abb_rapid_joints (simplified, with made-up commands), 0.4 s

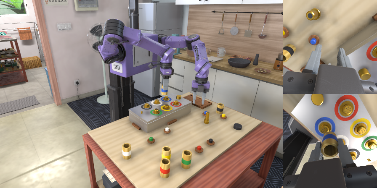R joints 130 30 56 123 -43 -76 49, 375 -77 181, -1 -1 -100, 76 -65 0, 36. L joints 99 8 68 67 -47 -89 21, 565 6 115, 0 0 -100, -88 -48 0, 39. Torso joints 732. Base. Camera 1010 -970 634, -62 67 -42, 74 68 -1
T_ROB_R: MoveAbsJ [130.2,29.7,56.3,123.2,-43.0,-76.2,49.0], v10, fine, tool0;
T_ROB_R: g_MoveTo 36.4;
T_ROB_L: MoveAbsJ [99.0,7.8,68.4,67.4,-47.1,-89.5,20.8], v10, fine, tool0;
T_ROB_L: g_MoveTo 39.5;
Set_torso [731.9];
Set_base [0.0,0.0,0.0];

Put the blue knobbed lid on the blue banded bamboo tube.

T_ROB_R: MoveAbsJ [127.3,26.0,57.3,121.3,-45.6,-73.8,48.6], v80, fine, tool0;
T_ROB_R: g_MoveTo 0.0;
T_ROB_L: MoveAbsJ [92.6,7.7,66.7,57.0,-49.8,-86.0,15.4], v200, fine, tool0;
Set_base [0.1,0.0,0.0];
